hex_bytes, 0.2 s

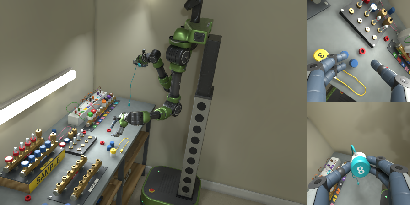R -38 686 2190, -15 57 81, 99 7 14, 27, tips 0 -21 143, 12 23 146, -12 24 146. L -160 976 1643, -56 82 14, -32 -37 87, 50, tips 0 34 146, 12 -33 147, -12 -33 146. Base. Camera 1119, 4 41 91, 99 -10 0

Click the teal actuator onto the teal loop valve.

800800800800800800E6980080080080080080080080080080080080080080080099C800800800800800800800800800800800800
